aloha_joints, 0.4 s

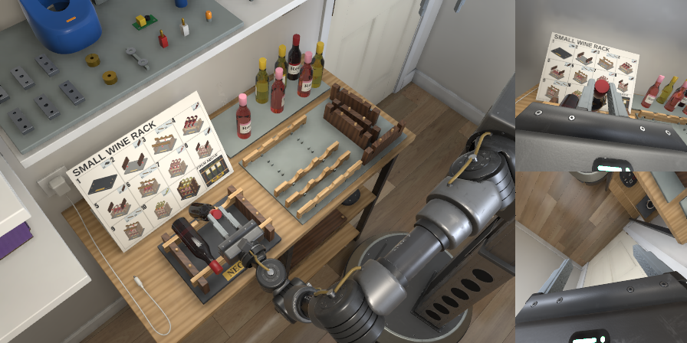R joints 141 54 -142 119 -71 21 -172, 432 -420 291, 0 0 -100, 68 74 0, 110. L joints 50 80 -110 92 62 2 -98, 536 562 204, 98 -18 5, -18 -98 0, 23. Torso joints 876. Base. Camera 135 903 1216, 34 -42 -84, -78 -62 0
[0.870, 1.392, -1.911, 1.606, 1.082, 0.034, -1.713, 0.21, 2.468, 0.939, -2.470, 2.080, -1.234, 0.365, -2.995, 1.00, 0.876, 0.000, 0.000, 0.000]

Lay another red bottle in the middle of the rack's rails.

[0.864, 1.481, -1.931, 1.697, 0.957, 0.034, -1.743, 0.00, 2.470, 0.940, -2.470, 2.082, -1.234, 0.364, -2.992, 1.00, 0.876, 0.000, 0.000, 0.000]
